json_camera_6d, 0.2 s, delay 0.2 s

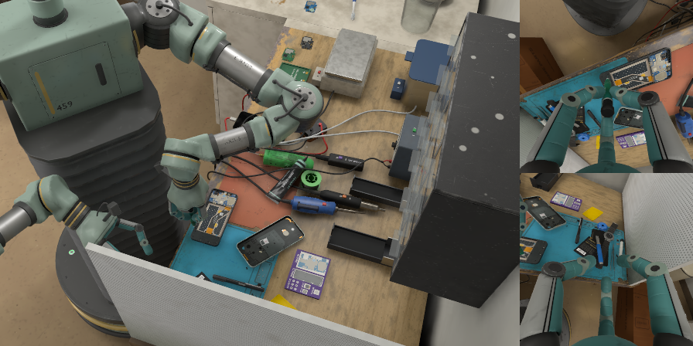R -266 192 1228, 77 61 20, -51 77 -37, 36, tips 0 -26 146, 23 13 147, -22 12 146. L -164 101 1346, -2 58 82, 19 -80 57, 6, tips 0 14 146, 9 -5 147, -8 -3 146. Base. Camera 1259, 1 -58 -82
{"right": {"position": [-0.266, 0.192, 1.228], "rotation": [0.381, -0.184, -0.906, -0.512, 0.774, -0.373], "gripper": 0.036, "thumb": [0.000, -0.026, 0.146], "index": [0.023, 0.013, 0.147], "middle": [-0.022, 0.012, 0.146]}, "left": {"position": [-0.164, 0.101, 1.346], "rotation": [-0.981, -0.167, 0.098, 0.193, -0.800, 0.568], "gripper": 0.006, "thumb": [0.000, 0.014, 0.146], "index": [0.009, -0.005, 0.147], "middle": [-0.008, -0.003, 0.146]}, "base": [0.000, 0.000, 0.000]}

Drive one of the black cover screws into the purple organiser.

{"right": {"position": [-0.266, 0.192, 1.228], "rotation": [0.382, -0.184, -0.906, -0.512, 0.774, -0.373], "gripper": 0.036, "thumb": [0.000, -0.025, 0.146], "index": [0.022, 0.013, 0.146], "middle": [-0.022, 0.012, 0.146]}, "left": {"position": [-0.168, 0.098, 1.348], "rotation": [-0.306, -0.778, 0.549, 0.952, -0.242, 0.187], "gripper": 0.033, "thumb": [0.001, -0.020, 0.121], "index": [-0.021, 0.021, 0.115], "middle": [0.017, 0.017, 0.123]}, "base": [0.000, 0.000, 0.000]}
